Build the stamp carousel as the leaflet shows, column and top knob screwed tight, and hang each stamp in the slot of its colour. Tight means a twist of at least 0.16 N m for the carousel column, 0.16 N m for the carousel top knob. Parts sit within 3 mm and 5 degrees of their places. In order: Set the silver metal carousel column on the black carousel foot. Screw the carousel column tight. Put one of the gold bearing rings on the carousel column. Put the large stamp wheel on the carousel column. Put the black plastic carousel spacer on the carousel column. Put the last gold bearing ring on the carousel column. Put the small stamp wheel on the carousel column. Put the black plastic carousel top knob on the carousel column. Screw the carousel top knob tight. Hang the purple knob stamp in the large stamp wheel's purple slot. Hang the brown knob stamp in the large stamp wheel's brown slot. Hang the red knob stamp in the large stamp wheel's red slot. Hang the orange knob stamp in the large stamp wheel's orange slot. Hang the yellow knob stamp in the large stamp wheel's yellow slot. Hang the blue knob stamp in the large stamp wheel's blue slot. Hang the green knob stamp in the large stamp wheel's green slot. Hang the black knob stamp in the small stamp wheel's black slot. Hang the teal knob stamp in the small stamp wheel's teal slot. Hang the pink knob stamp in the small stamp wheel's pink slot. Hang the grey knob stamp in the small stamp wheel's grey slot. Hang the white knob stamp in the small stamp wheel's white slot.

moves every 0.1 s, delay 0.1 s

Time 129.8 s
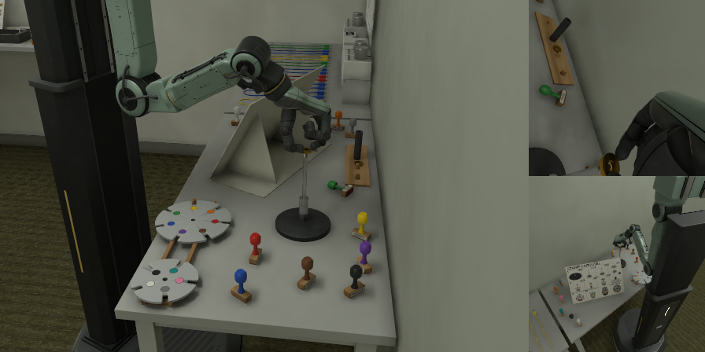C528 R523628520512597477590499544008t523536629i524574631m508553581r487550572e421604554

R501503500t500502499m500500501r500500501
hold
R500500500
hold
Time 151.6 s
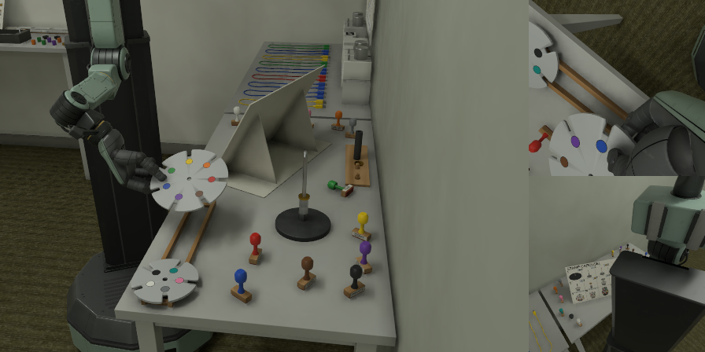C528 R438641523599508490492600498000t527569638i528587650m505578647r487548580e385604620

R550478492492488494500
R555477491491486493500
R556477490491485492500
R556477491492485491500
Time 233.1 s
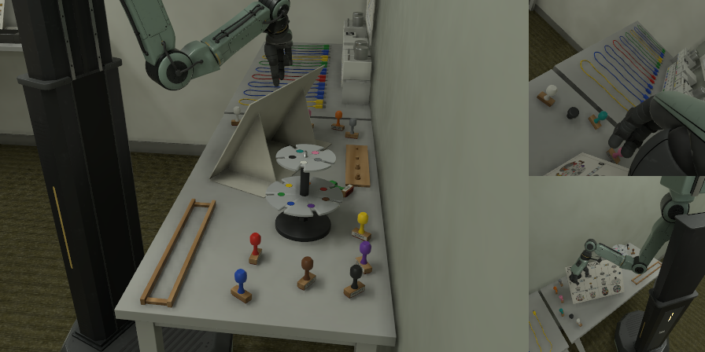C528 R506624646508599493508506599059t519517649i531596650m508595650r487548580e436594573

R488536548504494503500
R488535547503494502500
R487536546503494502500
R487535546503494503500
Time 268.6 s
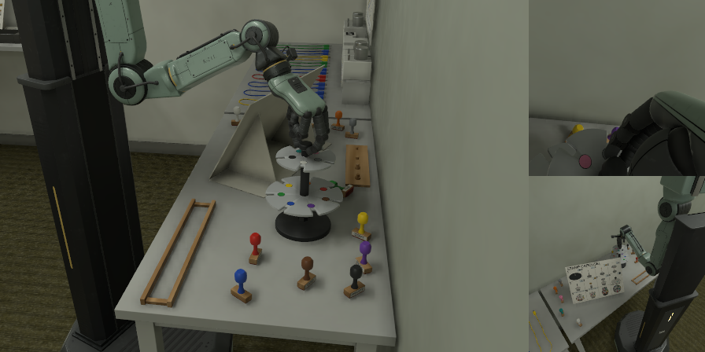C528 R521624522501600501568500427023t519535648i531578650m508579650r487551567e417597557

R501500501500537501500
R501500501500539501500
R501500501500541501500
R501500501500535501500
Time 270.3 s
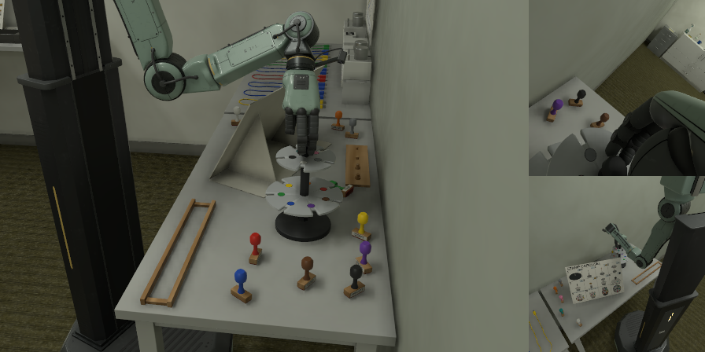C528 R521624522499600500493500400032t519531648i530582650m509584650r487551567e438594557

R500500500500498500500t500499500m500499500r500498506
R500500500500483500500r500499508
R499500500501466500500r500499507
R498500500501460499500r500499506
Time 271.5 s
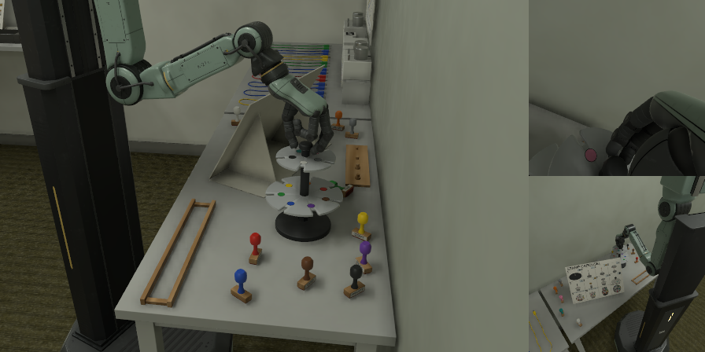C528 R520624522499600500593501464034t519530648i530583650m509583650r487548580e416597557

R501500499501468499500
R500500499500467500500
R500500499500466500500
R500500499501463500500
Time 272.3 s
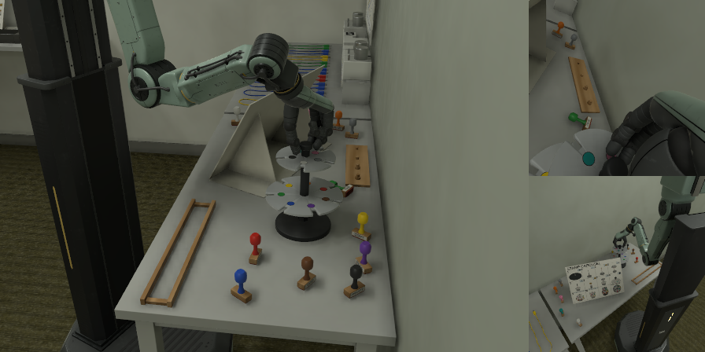C528 R520624522500600499573500569034t519530648i530583650m509583650r487548580e432595544

R500499500501477501500
hold
hold
hold
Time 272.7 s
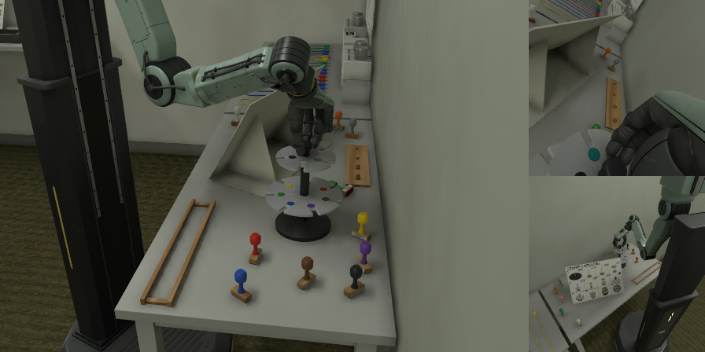C528 R521624522500600500550500587034t519530648i530583650m509583650r487548580e442591538

hold
hold
R501501499
hold
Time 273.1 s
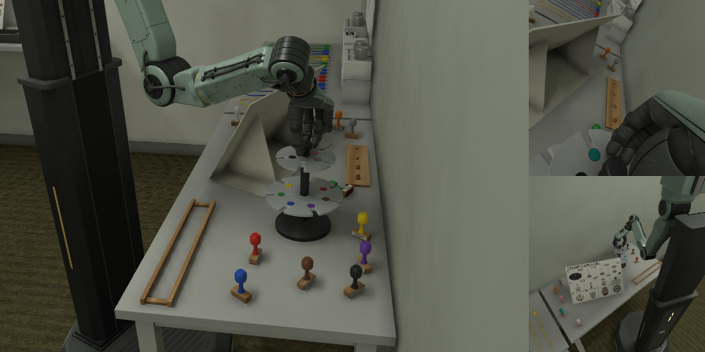C528 R521624522500600500550500587034t519530648i530583650m509583650r487548580e442591538

hold
R500500500500499500500i500499500m500499500
Rt501503500i500495500m500496500
Rt501507500i500494500m500492500
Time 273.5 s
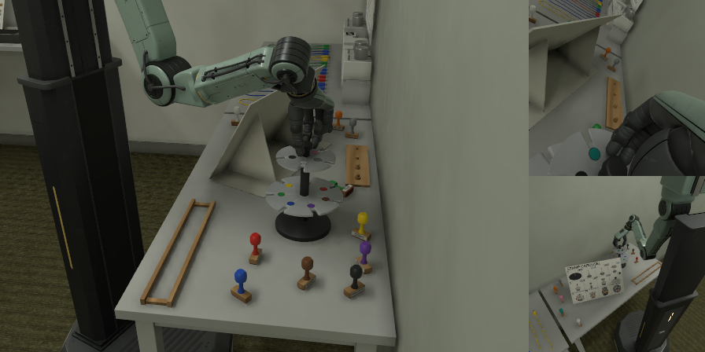C528 R521624521500600500549500587033t519530648i530583650m509583650r487548580e442591538

R500499500t500509500i500494500m500495500
R500499500t500503501i500499500m499500500
R500500500500503500500t500502499i500497499m499498499
R500500500500520500500t501506498i500495498m500495498r500500497
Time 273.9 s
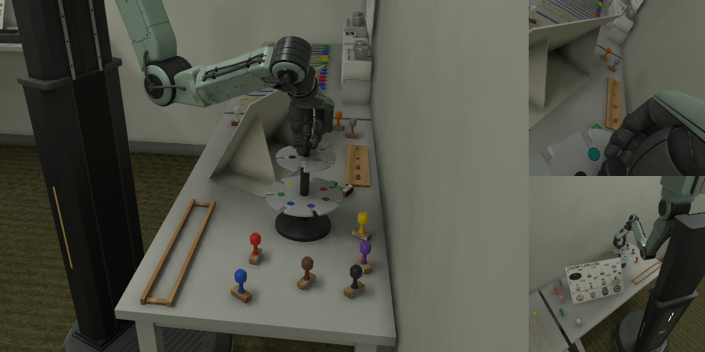C528 R521624521500600500550500587026t519534649i531579651m508579650r487548580e442591538

R499500501500538500500r500500496
R499500501500544499500t501507498
R499500501499544499500t501508498r500500496
R499500501499541500500t502509498i499495499m499495499
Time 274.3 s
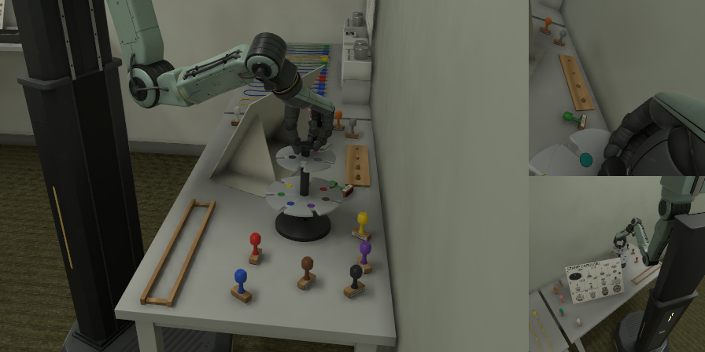C528 R521624522500600500587500549024t519534648i531578650m508578650r487548576e431595545

R500500501500537500500t502509498m499495498r500500497
R500500501500535499500r500501497
R500500501499534499500r500501497
R500500501499533500500r500501497
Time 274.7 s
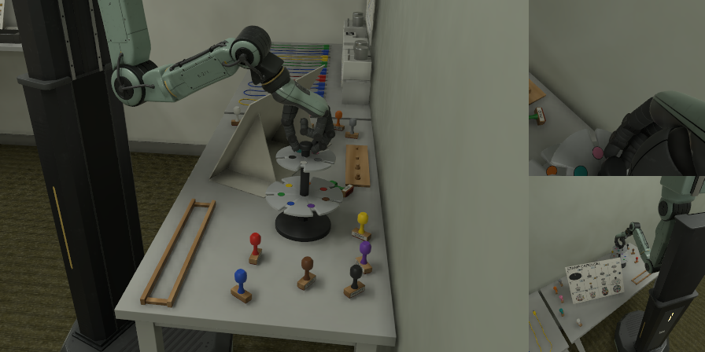C528 R521624522500600501600500494023t519535648i531577650m508577649r487549572e420597554

R500500501499531500500
R501500501499531500500r500501498
R501500501500532500500
R501500501500531500500
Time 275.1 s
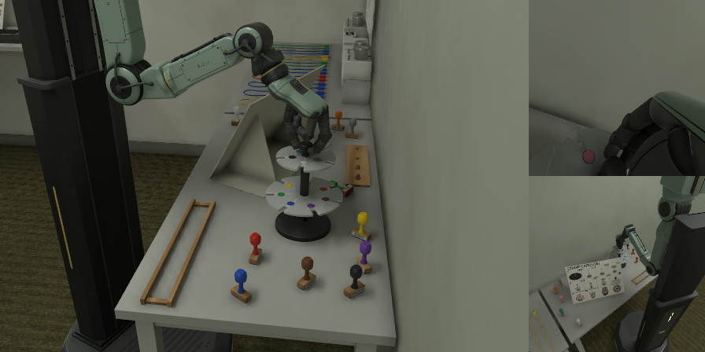C528 R521624522500600500585500448023t519534648i531577650m508577649r487550569e415597557

R501500501499532500500t503510498r500501499
R501500501499534501500
R501500501500536501500
R502500501500539501500
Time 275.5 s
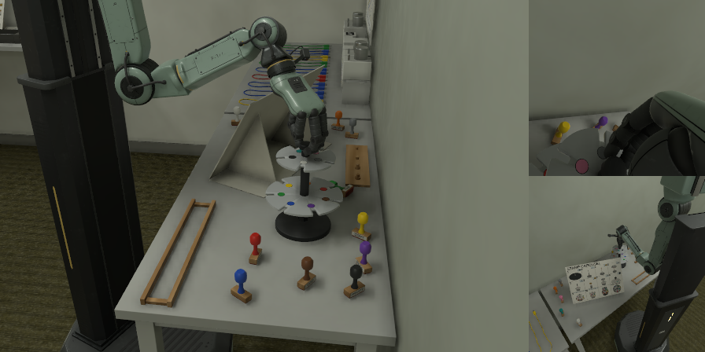C528 R521624522501600500549500413023t519535648i531577650m508577649r487551568e420597557

R502500501500541501500
R502500501500538501500
R502500501500522501500
hold
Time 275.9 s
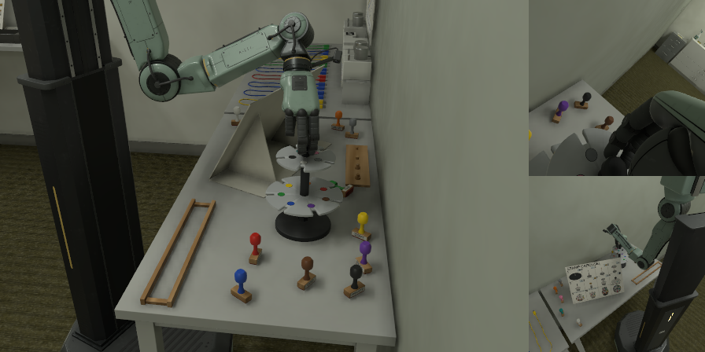C528 R521624522501600500495500400023t519535648i531577650m507578649r487551568e435595557

hold
Rt503508498i499495499m501496499
Rt501504499i499498499m500498499
Rt499500500i500500499m499500500
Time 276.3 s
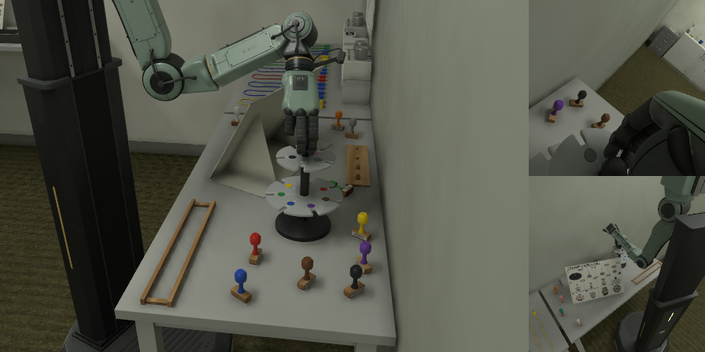C528 R521624522501600500494500400024t519535648i531578650m508578650r487551568e437594557

Rt500499500i500501500m499501500
Rm500501500
R500500500t501499500i500501500
Rt500498500i500502500m501502500
Rt500496500i500504500m500504500
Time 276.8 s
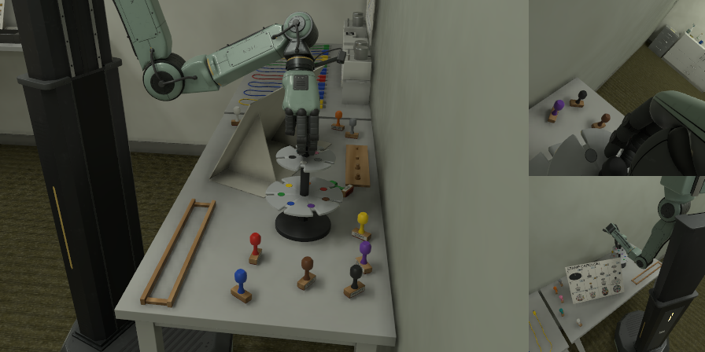C528 R521624522500600500494500400027t518533648i531579650m507580650r487551568e437594557

Rt500497500i500503500
Ri500502500m500502500r500499503
Rt501499500r500499506
R500500500500487500500r500499506
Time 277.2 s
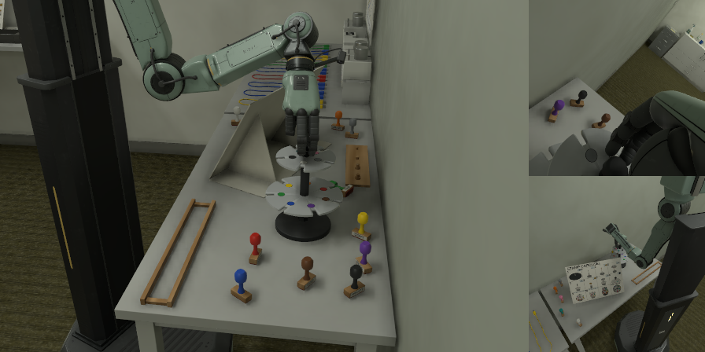C528 R521624522500600500494500400034t518530648i531583650m507584650r487551569e437594557

R499500500500469500500r500499507
R498500500500460500500r500499506
R498499500500460499500r500499505
R499499500500461499500
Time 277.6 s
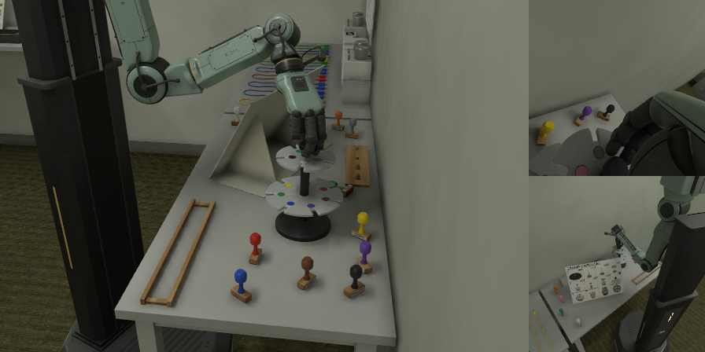C528 R521624522499600500538501408034t519529648i531583650m508583650r487549578e427596556

R499500499500464499500
R500500499500467499500
R500500500500468499500
R499500499500469499500
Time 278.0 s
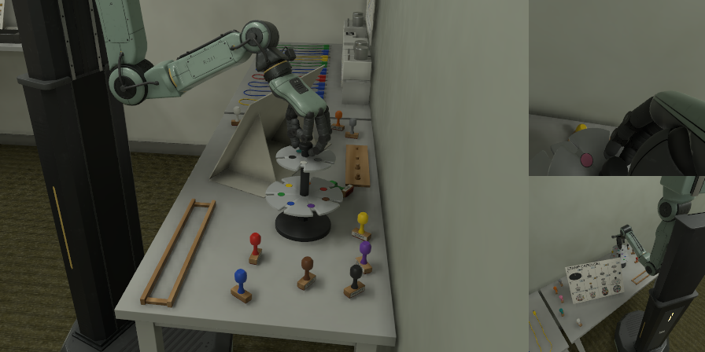C528 R521624522499600500576501435034t519529648i531583650m508583650r487549580e417597557

R499499499500469499500
R499499499500469499500
R500500499500468500500
R500500499501467500500
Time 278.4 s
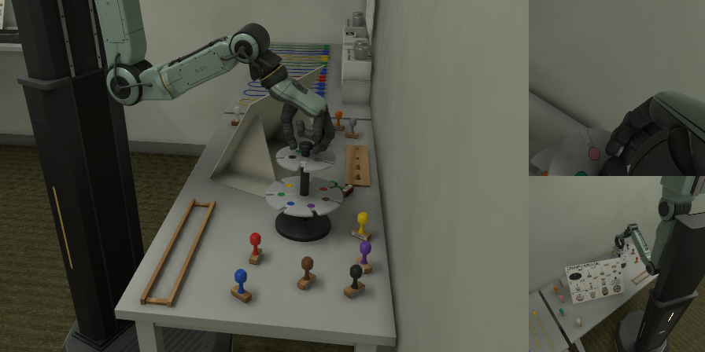C528 R520624522500600500598500478034t519529648i531583650m508583650r487549580e416597556

R500500499501466500500
R500500499501464500500
R500500499500461500500
R500500498500459500500
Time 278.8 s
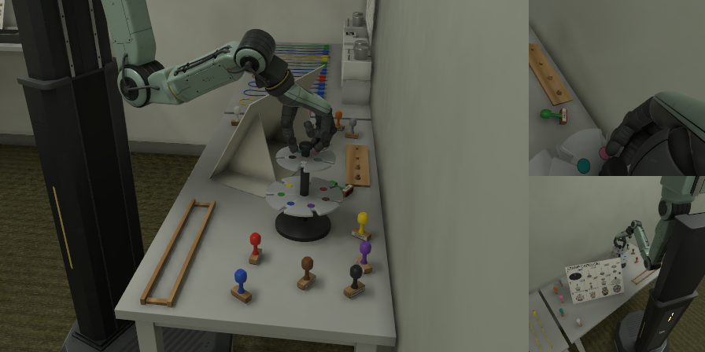C528 R520624522500600500593500537034t519529648i531583650m508583650r487549580e425597550

R501500499501456501500
R501499499501456501500
R501499499501471501500
R500499500500489501500
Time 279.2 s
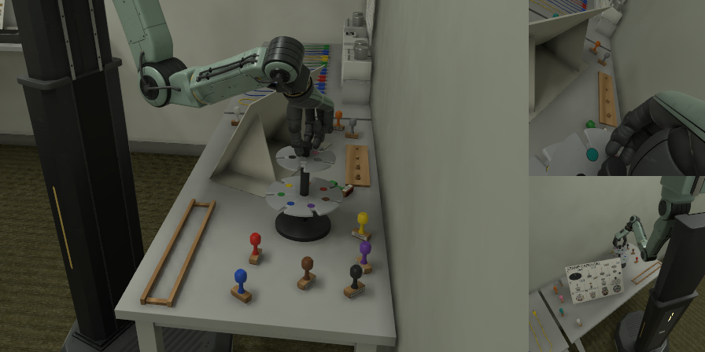C528 R521624521501600500553499585034t519529648i531583650m508583650r487549580e439592540

R499499500500498501500
hold
Rt500501500i500499500m501499500
R500501500500501501500t500504500i500495500m501495500
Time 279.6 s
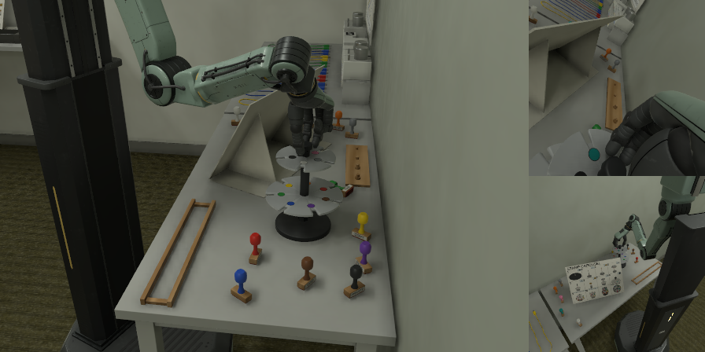C528 R521624521500600500549500587034t519529648i531583650m508583650r487549580e442591538

Rt500508500i500492500m500492500
Rt500504500i500495500m500495500
R499500500500501500500t501500500i499500500m499500500
Rt501503499i499498499m500498499
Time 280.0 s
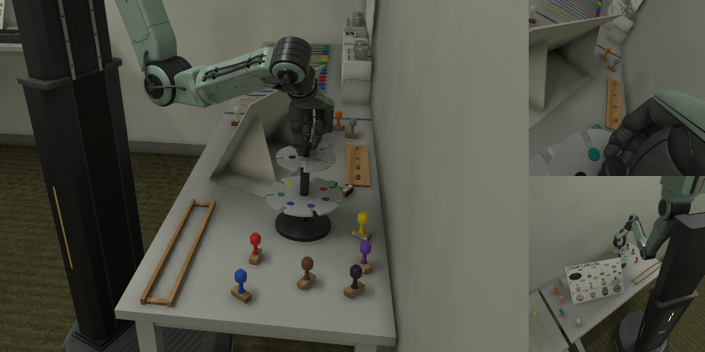C528 R521624522500600500549500587026t519533649i531578650m508578650r487549580e442591538

R499500500500502500500t501508498i499496499m500496498r500500497
R500500500500518500500t501511497i499494498m500494497
R500500500500537501500m500494498r500500496
R499500501500544500500i499494499r500500497
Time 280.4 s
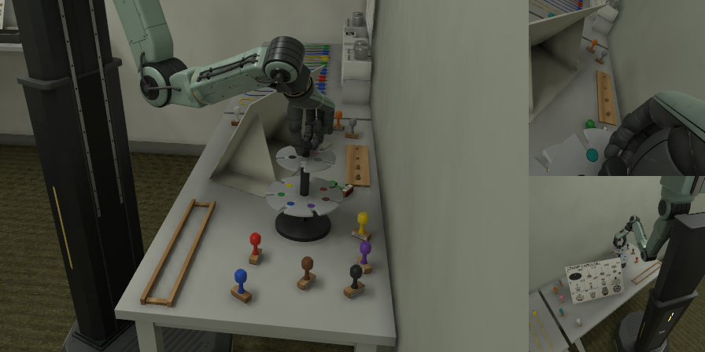C528 R521624521499600501566500575024t519535648i531578650m508578649r487549577e439592540

R499500501499543499500r500500497
R499500501499541500500r500500497
R500500501499538500500r500500497
R500500501499536500500r500501497
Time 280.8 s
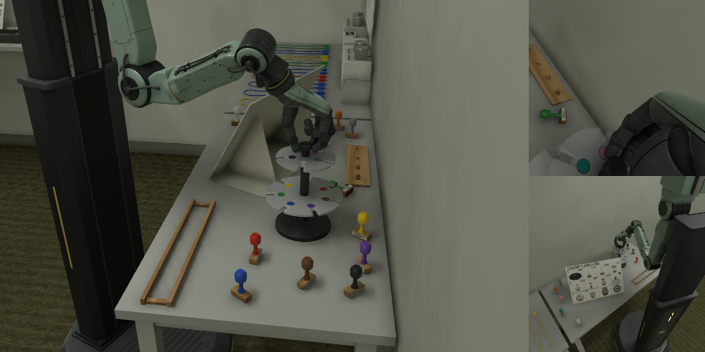C528 R520624522499600501598501521024t519535648i531577650m508578650r487549573e425596550

R499500501499534500500r500501497
R499500501499532500500
R500500501499531500500r500501497
R500500501499532500500
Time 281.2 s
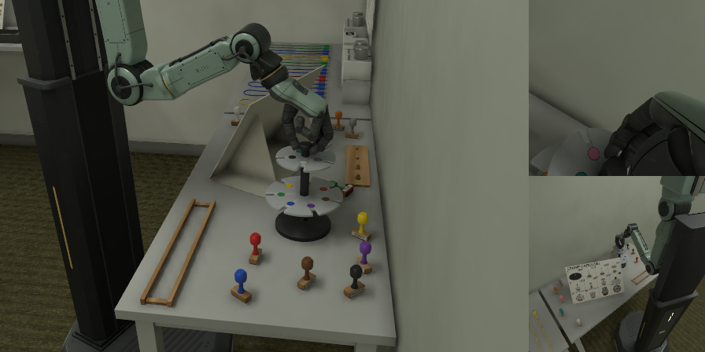C528 R521624522499600501595501470024t519535648i531577650m508578650r487550570e417597556

R500500501499532500500
R500500501499532501500
R500500501500533501500
R500500501500535501500
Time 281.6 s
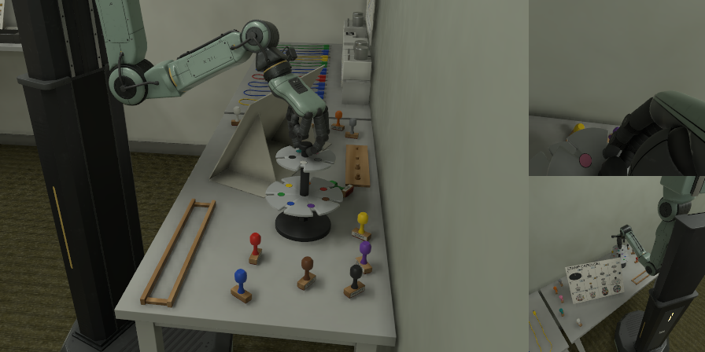C528 R521624522500600501570501428024t519535648i531577650m508578650r487551568e417597557

R500500501499536501500
R501500500499538501500
R501500500500541501500
R501500501500537501500
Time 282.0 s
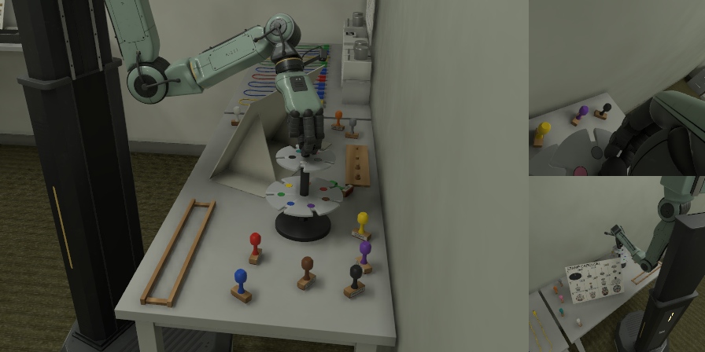C528 R521624522500600500520500402024t519535648i531577650m508578650r487551568e428596557

R500500501500521501500
R500500500
hold
hold
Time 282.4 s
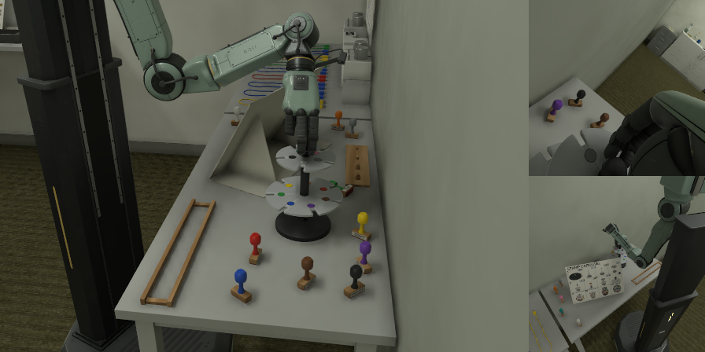C528 R521624522500600500493500400024t519535648i531577650m508578650r487551568e438594557

hold
Rt501509498r500501500
Rt501504499i500498499m500498499
Rt500499500i500501500m500501500r500499500
Rr500499500
Rt500499500i500501500m500501500
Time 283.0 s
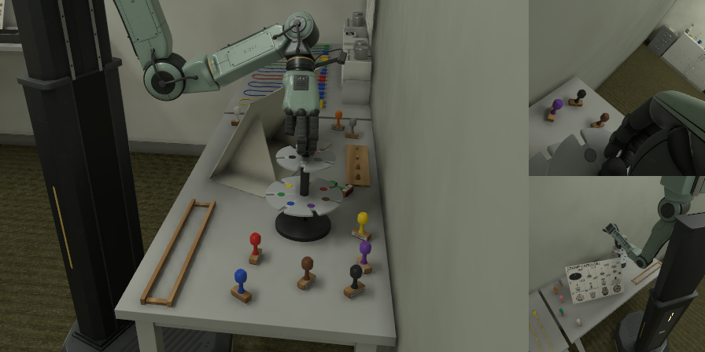C528 R521624522500600500493500400026t519534648i531578650m508579650r487551568e438594557

Rt500499500i500501500m500501500
Rt500498500i500502500m500502500
Rt500497500i500504500m500504500
Ri500503500m500503500
Ri500503500r500499505
Ri500501500r500498507
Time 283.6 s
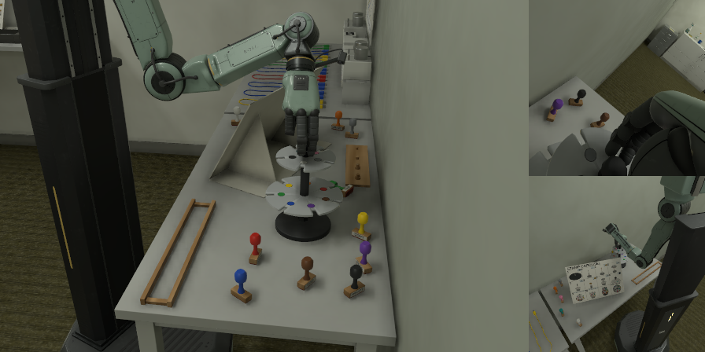C528 R521624522499600500493500400033t519530648i531583650m508583650r487550568e438594557

R500500500500487500500r500498509
R499500500501469500500t501499501r500499507
R498500500501460500500
R498499500500460499500r500500502
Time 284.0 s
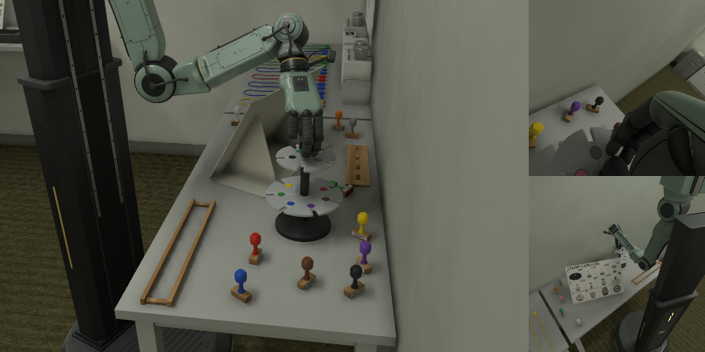C528 R521624522499600501523501403035t519529649i531583650m508583650r487548578e432596557

R499499500500462499500r500500501
R500500500500464499500
R500500499500466499500
R499500499501467499500
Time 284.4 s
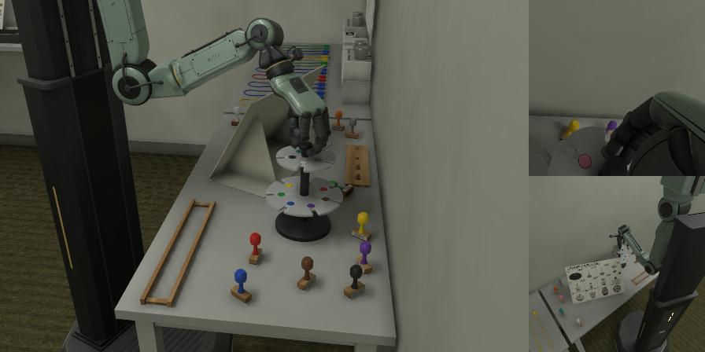C528 R521624522498600500572501430035t519529649i531583650m508583650r487548579e419597557

R499500499501468499500
R500499499500468498500
R500500499500469499500
R500500499501469500500
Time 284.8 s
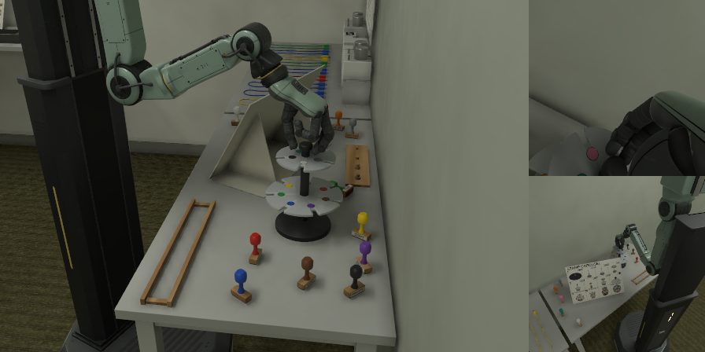C528 R520624522499600500596501473035t519529649i531583650m508583650r487548579e416597556

R500500499501467500500
R500500499501466499500
R500500499501464500500
R500500499501461500500
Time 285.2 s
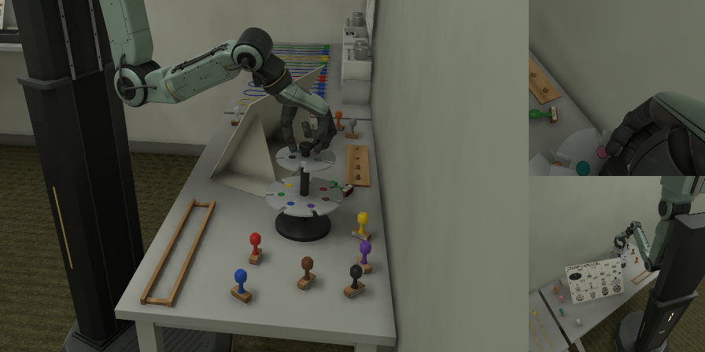C528 R520624522500600500597500523035t519529649i531583650m508583650r487548579e422597552

R501499499501458500500
R501500498501455501500
R501500498501456501500
R500499499501473501500
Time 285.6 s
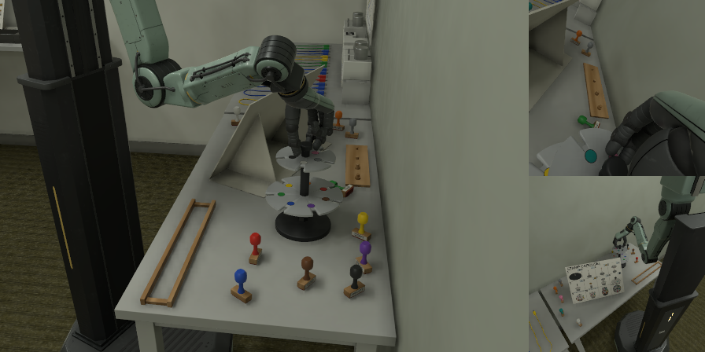C528 R521624521500600500563500578035t519529649i531583650m508583650r487548579e436594542

R500499500500491501500
R499499501
hold
hold
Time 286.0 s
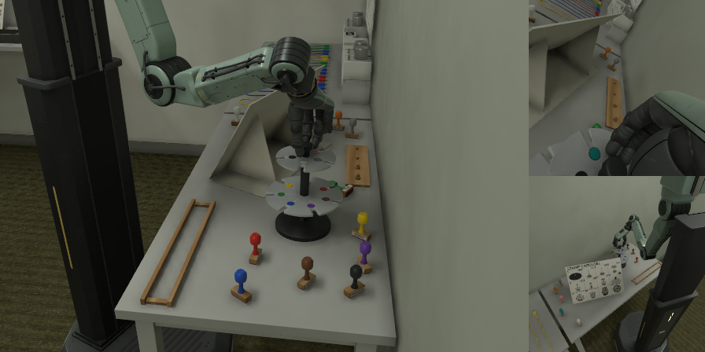C528 R520624521500600500550500587035t519529649i531583650m508583650r487548579e442591538

hold
R501501499501500500500t500504500i500495500m500496500
Rt500506500i500494500m500493500
R500500500t500506500i500494500m500495500
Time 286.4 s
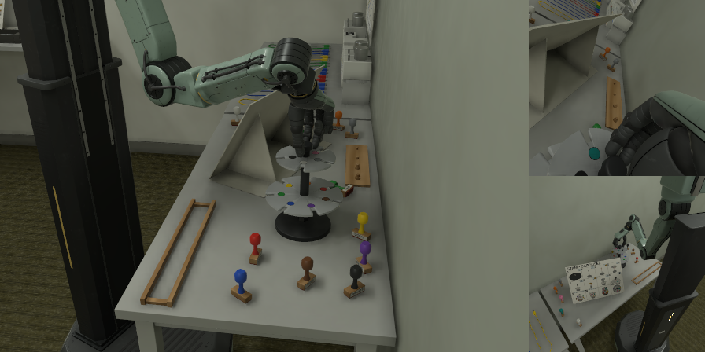C528 R521624521500600501550500587031t520531649i531581650m508581650r487548579e442591538

Rt500505500i500498500
R500500500t500503499i499497499m500498499
R500500500500503500500t500507498i499495499m500496499r500501498
R500500500500520500500t501511497i499493498m499494498r500500496
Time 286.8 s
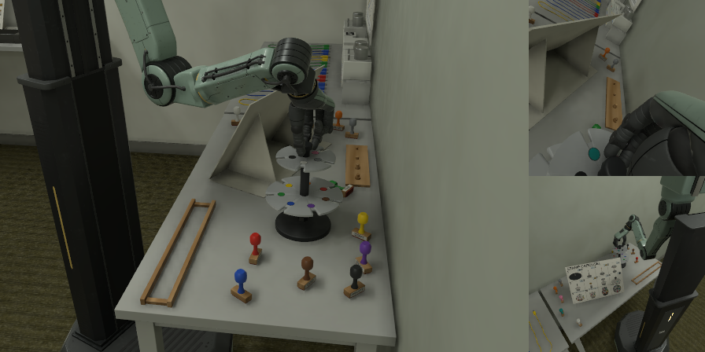C528 R521624521500600501550500586025t520534649i531578650m508579650r487548579e442591538

R500500501499538500500t501508498i499495499m499495498
R499500501499544500500t501508498r500500497
R499500501500543500500t501509497i499495498r500500497
R500500501500541499500t502511497i499494498r500500497
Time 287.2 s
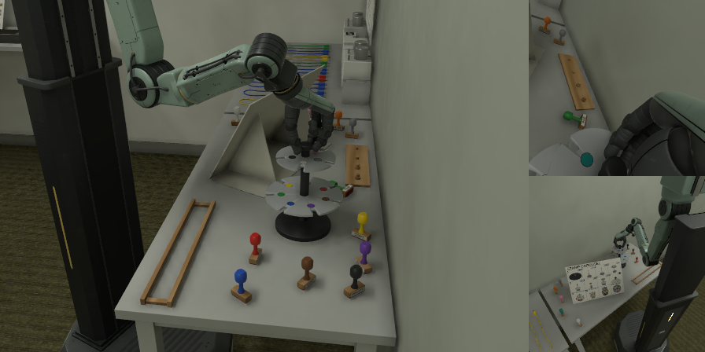C528 R521624522499600501588501548024t519535649i531578650m507578650r487548575e431595545

R500500501499537499500m500495498r500501497
R500500501499535500500r500501497
R500500501499534500500r500501497
R500500501499533500500r500501497
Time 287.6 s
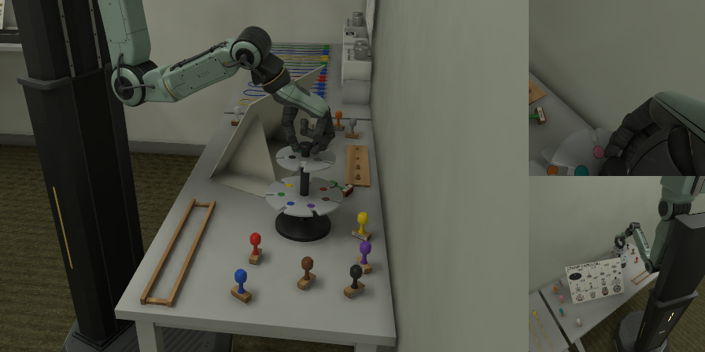C528 R521624522499600501600501500023t519534648i531577650m508577649r487549571e420597554

R501500501499532500500
R501500501499531500500
R500500501499531500500r499502499
R501500501500531500500
